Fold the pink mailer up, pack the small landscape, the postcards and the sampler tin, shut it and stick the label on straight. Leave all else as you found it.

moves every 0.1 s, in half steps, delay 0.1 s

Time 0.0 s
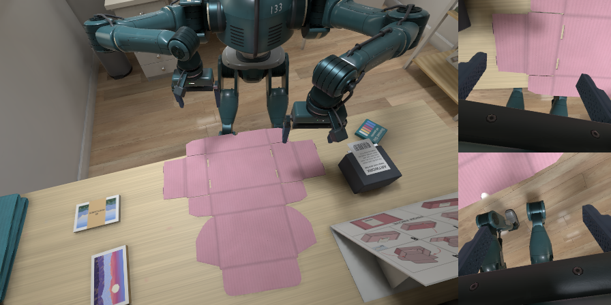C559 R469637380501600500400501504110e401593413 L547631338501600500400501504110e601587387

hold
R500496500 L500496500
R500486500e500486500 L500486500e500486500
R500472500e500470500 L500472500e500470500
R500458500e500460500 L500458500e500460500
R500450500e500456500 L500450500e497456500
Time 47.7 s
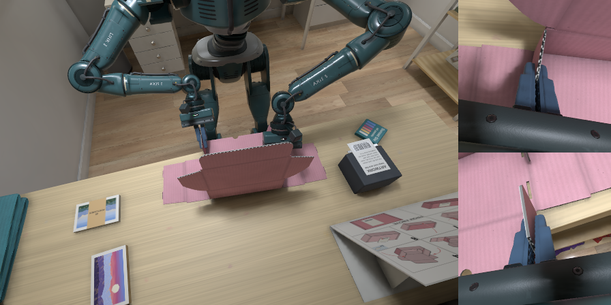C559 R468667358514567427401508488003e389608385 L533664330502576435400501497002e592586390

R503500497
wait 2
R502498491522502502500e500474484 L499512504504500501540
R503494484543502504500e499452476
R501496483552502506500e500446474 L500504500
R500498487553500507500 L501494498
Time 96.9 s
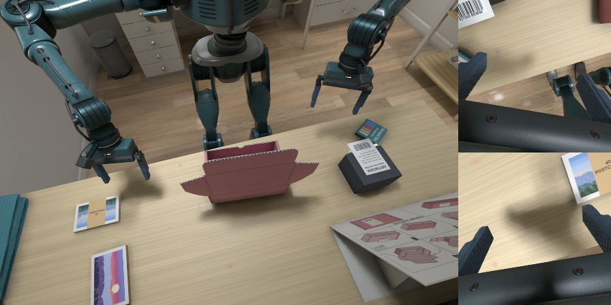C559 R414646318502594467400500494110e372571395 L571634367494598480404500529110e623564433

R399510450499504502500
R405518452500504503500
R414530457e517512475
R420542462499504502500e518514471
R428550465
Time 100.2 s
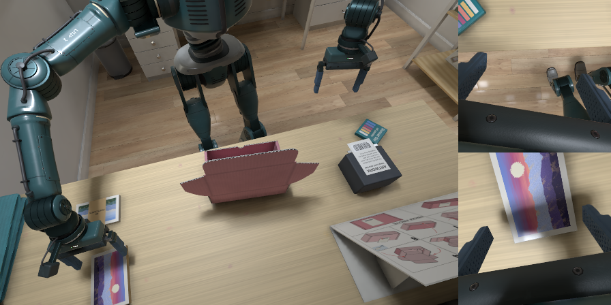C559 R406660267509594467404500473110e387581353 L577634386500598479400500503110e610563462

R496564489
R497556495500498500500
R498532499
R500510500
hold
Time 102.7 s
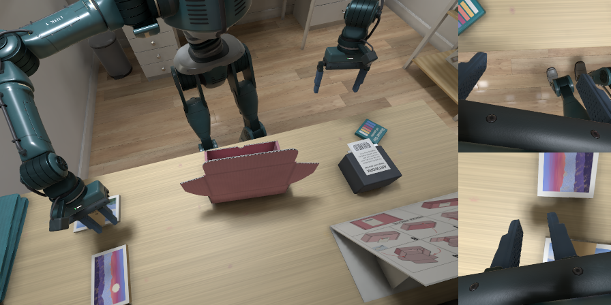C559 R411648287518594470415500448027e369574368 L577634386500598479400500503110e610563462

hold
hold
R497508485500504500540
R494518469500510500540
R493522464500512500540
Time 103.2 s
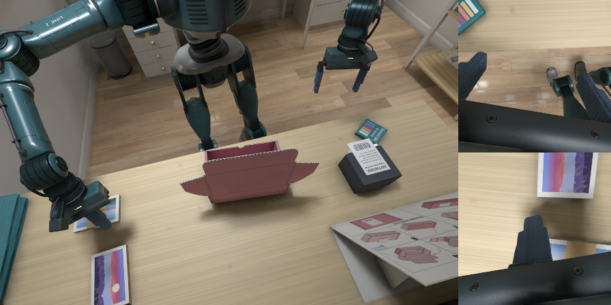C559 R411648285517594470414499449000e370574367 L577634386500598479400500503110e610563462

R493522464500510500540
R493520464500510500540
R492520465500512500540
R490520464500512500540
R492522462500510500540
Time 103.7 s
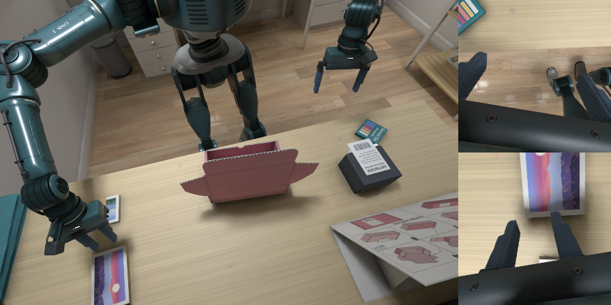C559 R409654276514594469409500458043e377577360 L577634386500598479400500503110e610563462

R493522464499510502540
R492522465499512502540
R492520465500512500539
R492518465500510500500
R495512478
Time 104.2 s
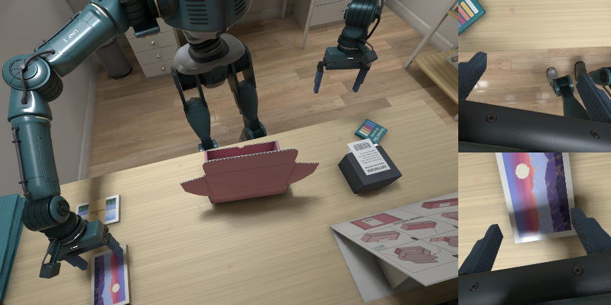C559 R407660266511594468405500468088e387581353 L577634386500598479400500503110e610563462

hold
hold
hold
R500524500
R500546500
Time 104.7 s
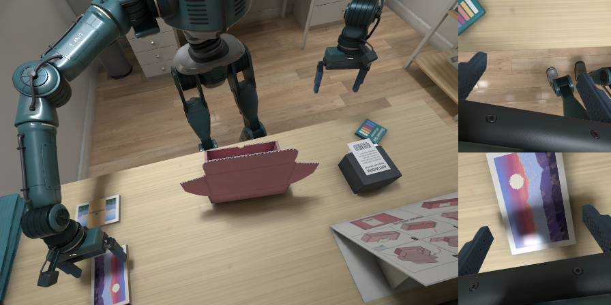C559 R406661263510594467405500470109e390583351 L577634386500598479400500503110e610563462

R500556500
R498550499500502500500
R499532502
hold
R500500500
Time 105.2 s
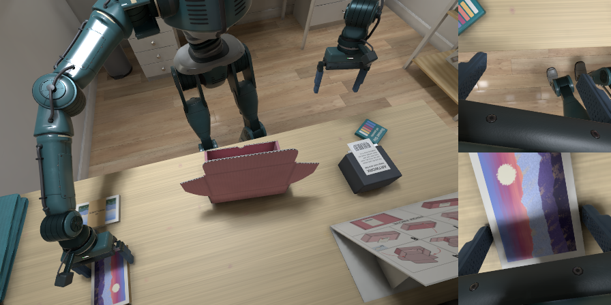C559 R406673263510594468404500471109e395591350 L577634386500598479400500503110e610563462

hold
R500500500500500500460
R500500500500500500460
R500500500500500500460
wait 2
R500500500500500500460
R500500500500500500460
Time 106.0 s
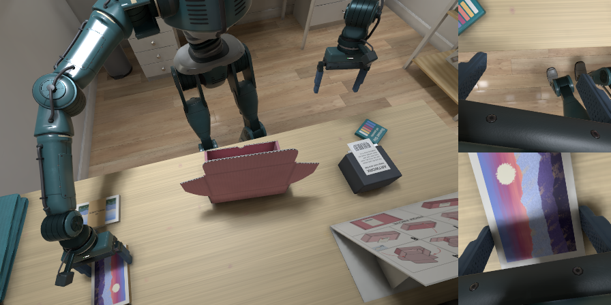C559 R406673263510594467404500471100e395591350 L577634386500598479400500503110e610563462

R500500500500500500490
R500500500500500500490
R500500500500500500490
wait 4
R501476498e492480501
R501452498e481462505
R500436503500498500500e471454507
R504432514500494500500
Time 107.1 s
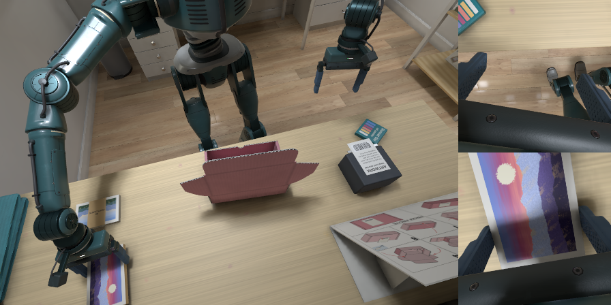C559 R406667263510594467404500471099e393587350 L577634386500598479400500503110e610563462

R512428543500486500500
R520428570500478500500
R527438591501470498500
R531452602501466498500
R533472612501462498500
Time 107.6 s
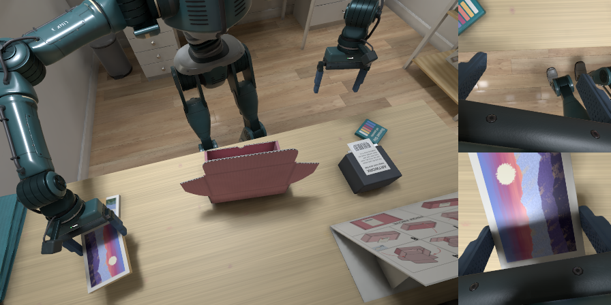C559 R411649280516594469412499453099e376575361 L577634386500598479400500503110e610564462

R537490617501460498500
R539498621500458500500
R539500624500458500500
R539500624501458498500
R540502622503458500500
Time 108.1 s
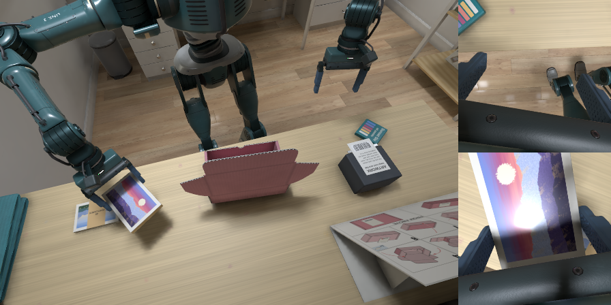C559 R420646311525594476434499425099e361576379 L577634386499598479400500503110e610564462

R555502601503458500500
R576500571500458500500
R600500539500460500500e530490440
R617500517501460498500e552484406
R625502508501462498500e570484400
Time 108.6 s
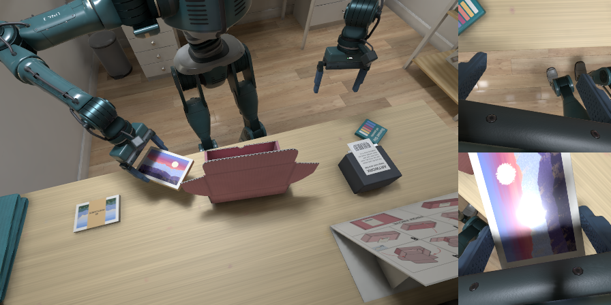C559 R440646331532594488467499406099e360576381 L577634386500598479400500503110e610563462

R626500506500462500500e585488401
R623500507500462500500e591488409
R623498507500462500500e599492418
R620498501500466500500e603494429
R618500497498472499500e604498440
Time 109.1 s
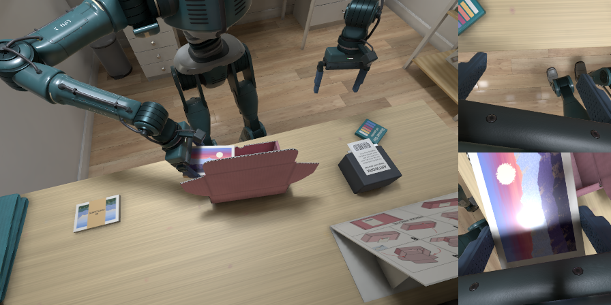C559 R473647333533594501502500400099e383572355 L577634386500598479400500503110e610563462

R608498487500484497500e602502453
R593500480500494497500e592504466
R559498484e559504481
R521498493e517502495
hold
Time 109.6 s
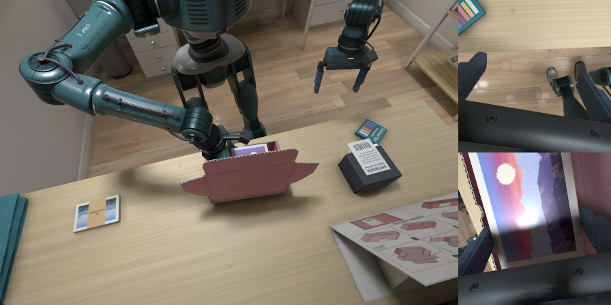C559 R497647330534594504513500401099e408573343 L577634386500598479400500503110e610563462

R498500499500500500500
hold
R500500500
hold
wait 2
R497498500
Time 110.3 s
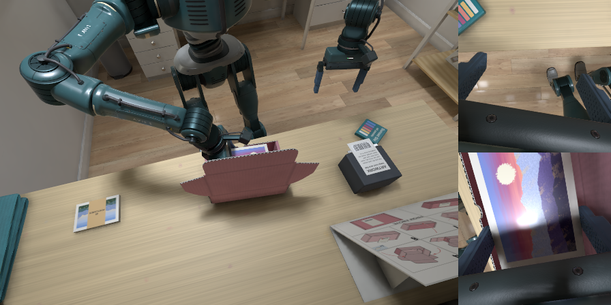C559 R497647330534594504513500401099e407573343 L577634386500598479400500503110e610564462

hold
hold
hold
R500526503
R499554504
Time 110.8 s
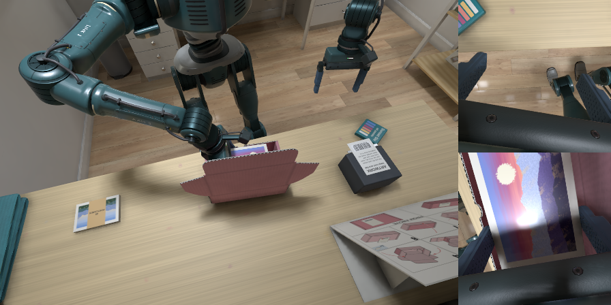C559 R496647330534594504513500401099e407573344 L577634386500598479400500503110e610564462

R499568504
R499566502
R499566502
R500562500e517524498
R500550500e517518498
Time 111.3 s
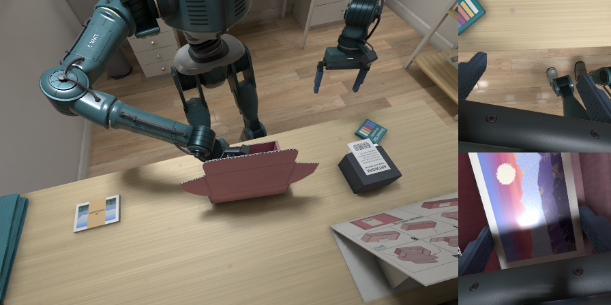C559 R496665331534594504513500401099e410581343 L577634386500598479400500503110e610564462

R500536500
R499522502
hold
hold
hold
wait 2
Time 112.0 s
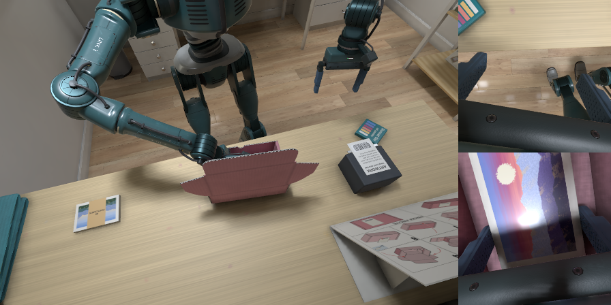C559 R496672331534594504513500401099e412585343 L577634386500598479400500503110e610563462

R501498498
hold
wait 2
R500504500
R500506500
R500506500
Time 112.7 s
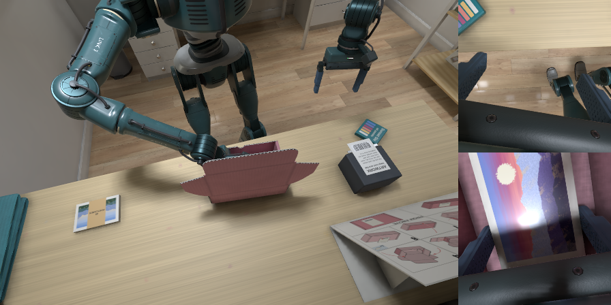C559 R496672330534594504513500401099e413585343 L577634386500598479400500503110e610563462

hold
hold
R500500500
hold
hold
hold
R500500500500500500510
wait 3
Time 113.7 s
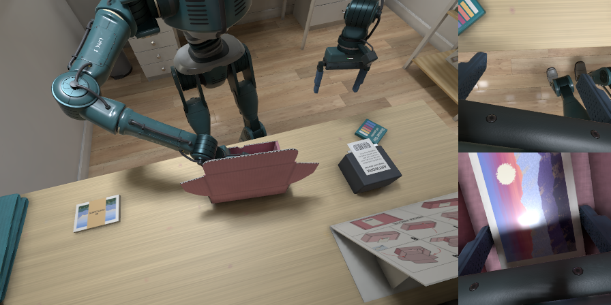C559 R496672330534594504513500401109e413585343 L577634386500598479400500503110e610563462

R500486500
R500448500
R502414501
R500402503e482448501
R491410508
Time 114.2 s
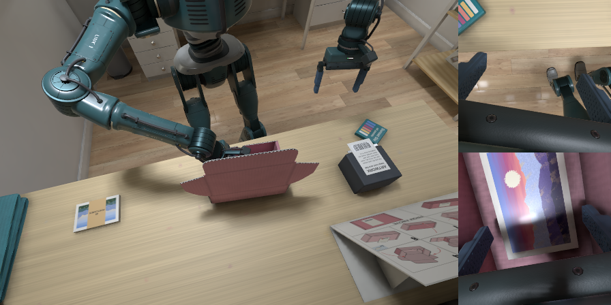C559 R496660331534594504513499401109e409577343 L577634386500598479400500503110e610563462

R471430520
R444456525502500501500
R410480513501498506500
R387496497499498507500
R376500488499500507500e407496551
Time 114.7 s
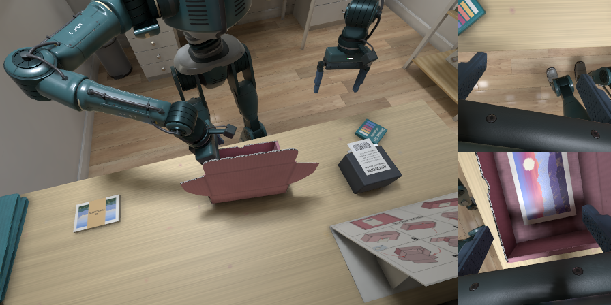C559 R484646334532595504513500401109e396572348 L577634386499598479400500503110e610564462

R376502485501500508500e414496556
R376502485500500510500e421500560
R374502484500500510500e430508562
R375502479500498510500e437506562
R375502474500498510500
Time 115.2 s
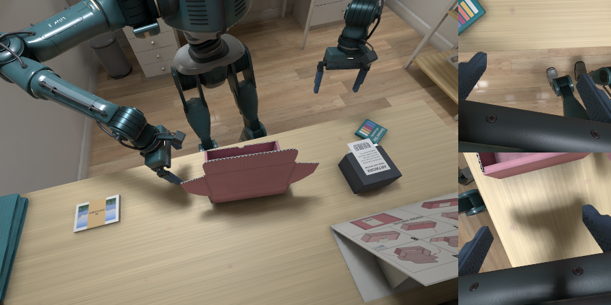C559 R448646330525597503513500401109e370573367 L577634386499598479400500503110e610563462

R378502466500500510500
R383502460500500510500
R384502453498500512500
R388504448497500510500
R392510446498500509500
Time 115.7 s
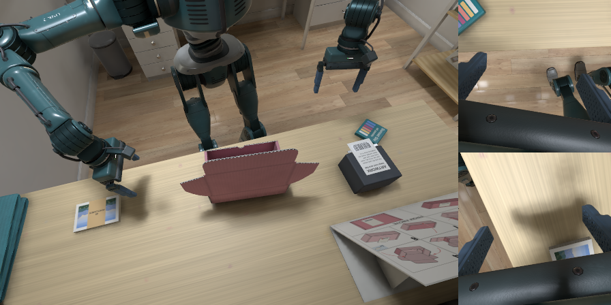C559 R416647319517599503514500401109e362575377 L577634386499598479400500503110e610563462

R399520450498500509500
R411534454499500507500
R421546457499500507500
R423556461499500507500e518502471
R438552468498500506500e518502471
